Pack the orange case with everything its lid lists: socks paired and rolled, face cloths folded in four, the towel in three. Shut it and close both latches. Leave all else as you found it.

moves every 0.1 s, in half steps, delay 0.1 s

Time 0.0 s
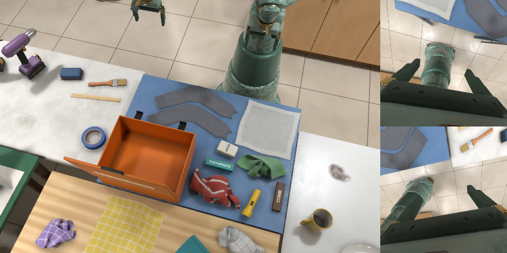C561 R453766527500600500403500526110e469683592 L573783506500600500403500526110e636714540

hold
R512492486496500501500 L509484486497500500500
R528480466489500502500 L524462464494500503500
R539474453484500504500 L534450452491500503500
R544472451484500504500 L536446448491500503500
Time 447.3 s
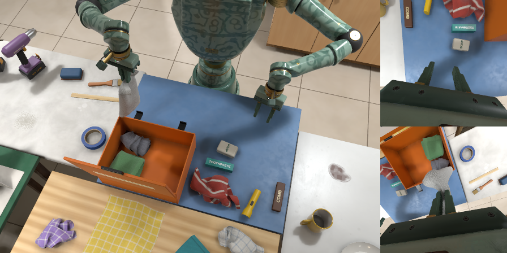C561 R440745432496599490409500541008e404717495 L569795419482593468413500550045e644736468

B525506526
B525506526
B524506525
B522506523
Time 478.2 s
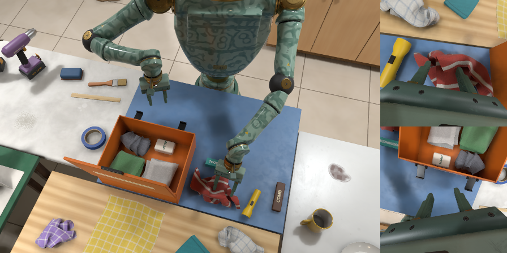C561 R463788436503598480402500482050e402749486 L528832355478582448408500539062e583759437

L497522494
hold
hold
L503500500500500500490
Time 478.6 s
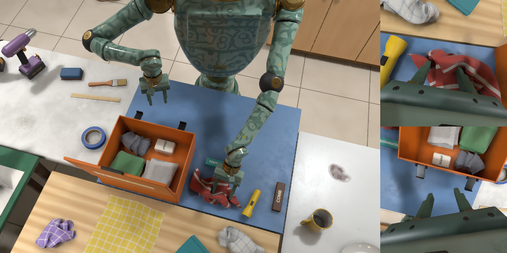C561 R463788436504598480402500482050e402749486 L527836354478582447408500539062e574759438

hold
L500500500500500500497
hold
hold
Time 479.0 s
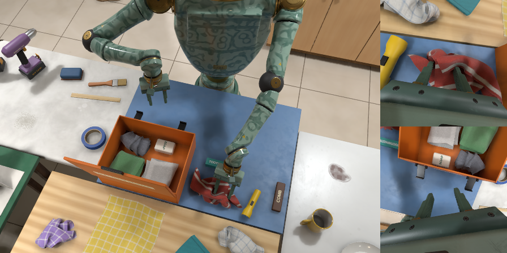C561 R463788436504598480402500482050e402749486 L528836353478582447408500539050e573759438

L499498501500500500490
hold
L501498501
hold
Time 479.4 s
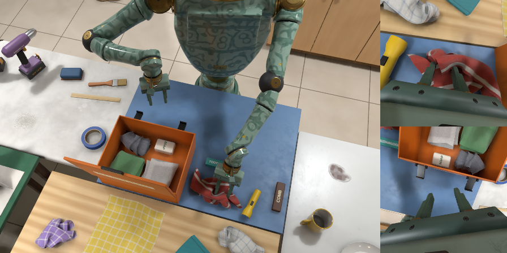C561 R463788436504598480402500482050e402749486 L527836353478582447408500539040e573759438

hold
hold
L500500500500500500490
hold
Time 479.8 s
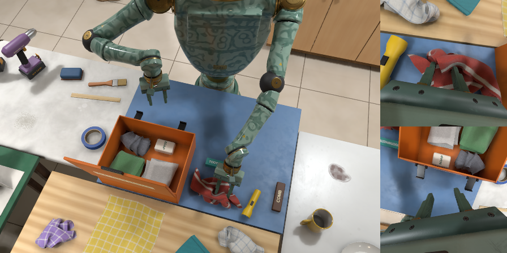C561 R463788436504598480402500482050e402749486 L528836354478582447408500539039e574759438

hold
hold
L500498500499500499490
hold
L501498501500500500497
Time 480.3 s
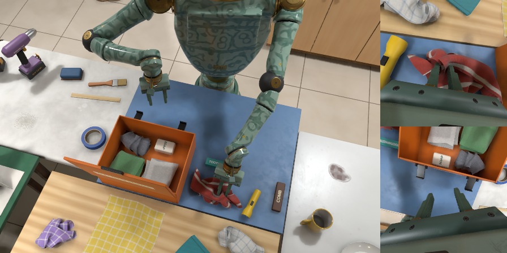C561 R463788436504598480402500482050e402749486 L528836353478582447408500539020e573759438

L501500501
hold
hold
hold
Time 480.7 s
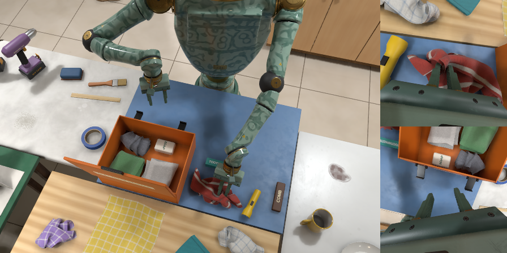C561 R463788436504598480402500482050e402749486 L528836353478582447408500539017e574759438

L500498500500500500492
hold
hold
hold
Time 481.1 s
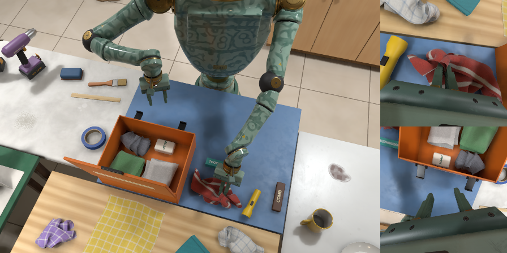C561 R463788436504598480402500482050e402749486 L528836353478582447408500539008e573759438

L501500501500500500495
hold
hold
hold
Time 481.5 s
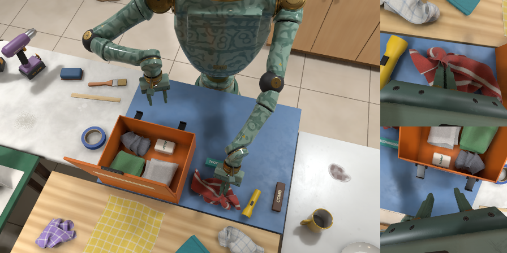C561 R463788436504598480402500482050e402749486 L528836354478582447408500539003e574759438

L500498500
hold
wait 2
L499470501
L497440503
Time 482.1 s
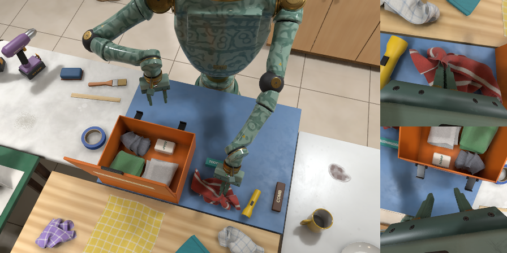C561 R463788436504598480402500482050e402749486 L527835354478582447408500539003e574759438

L497430506e563480480
L497430506e550476481
L497432506e539476486
L497436503e527478488
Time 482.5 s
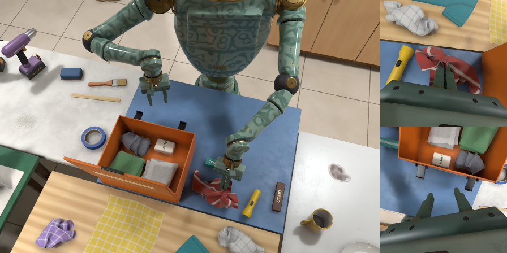C561 R463788436504598480402500482050e402749486 L527820354478582447408500539003e586756434

L499458501e516486494
L499486501e506494497
Le500498500
hold
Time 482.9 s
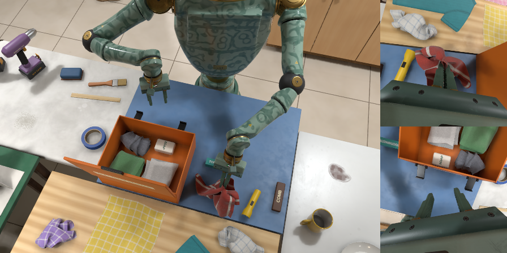C561 R463788436504598480402500482050e402749486 L527813355478582447408500539003e590753432

hold
L500498500499500501500
hold
hold
